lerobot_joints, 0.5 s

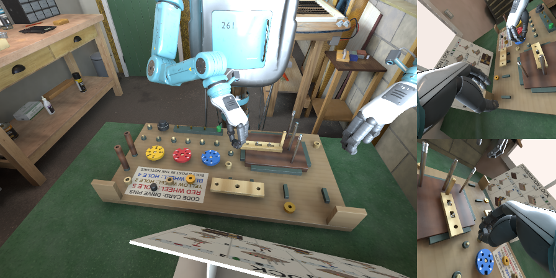R joints 34 11 -46 105 18 -76 16, 467 8 895, 5 3 -100, 81 59 6, 9, tips 15 35 124, 24 57 125, 7 60 125. L joints 101 56 -110 85 118 -44 -40, 546 278 987, 0 0 -100, -57 82 0, 42, tips 15 -18 125, 24 -75 126, 6 -75 125. Torso joints 343. Base. Camera 925 5 1306, -74 -12 -66, -14 99 -3
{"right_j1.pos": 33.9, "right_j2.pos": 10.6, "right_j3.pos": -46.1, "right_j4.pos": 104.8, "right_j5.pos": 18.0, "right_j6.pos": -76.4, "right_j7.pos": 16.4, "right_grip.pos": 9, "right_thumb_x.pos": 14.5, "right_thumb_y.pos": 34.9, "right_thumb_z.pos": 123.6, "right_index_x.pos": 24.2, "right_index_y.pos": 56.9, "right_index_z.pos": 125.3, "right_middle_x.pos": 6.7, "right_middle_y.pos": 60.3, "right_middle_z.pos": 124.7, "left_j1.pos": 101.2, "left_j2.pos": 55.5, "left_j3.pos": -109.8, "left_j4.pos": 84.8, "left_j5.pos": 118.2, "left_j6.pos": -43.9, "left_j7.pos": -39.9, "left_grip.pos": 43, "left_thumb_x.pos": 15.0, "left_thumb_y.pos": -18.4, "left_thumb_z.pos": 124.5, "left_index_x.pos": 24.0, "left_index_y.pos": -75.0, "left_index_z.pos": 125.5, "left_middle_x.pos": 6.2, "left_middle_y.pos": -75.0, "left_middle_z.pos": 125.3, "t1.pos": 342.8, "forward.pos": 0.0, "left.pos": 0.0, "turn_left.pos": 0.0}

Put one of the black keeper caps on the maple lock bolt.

{"right_j1.pos": 35.0, "right_j2.pos": -2.2, "right_j3.pos": -58.3, "right_j4.pos": 98.2, "right_j5.pos": 3.1, "right_j6.pos": -80.0, "right_j7.pos": 32.6, "right_grip.pos": 0, "right_thumb_x.pos": 16.5, "right_thumb_y.pos": 47.6, "right_thumb_z.pos": 119.5, "right_index_x.pos": 22.6, "right_index_y.pos": 50.7, "right_index_z.pos": 123.2, "right_middle_x.pos": 6.3, "right_middle_y.pos": 53.6, "right_middle_z.pos": 121.7, "left_j1.pos": 101.2, "left_j2.pos": 55.5, "left_j3.pos": -109.8, "left_j4.pos": 84.8, "left_j5.pos": 118.2, "left_j6.pos": -43.9, "left_j7.pos": -39.9, "left_grip.pos": 44, "left_thumb_x.pos": 15.1, "left_thumb_y.pos": -18.0, "left_thumb_z.pos": 124.7, "left_index_x.pos": 24.2, "left_index_y.pos": -74.8, "left_index_z.pos": 125.7, "left_middle_x.pos": 6.2, "left_middle_y.pos": -75.5, "left_middle_z.pos": 125.7, "t1.pos": 342.7, "forward.pos": -0.1, "left.pos": -0.2, "turn_left.pos": 0.0}
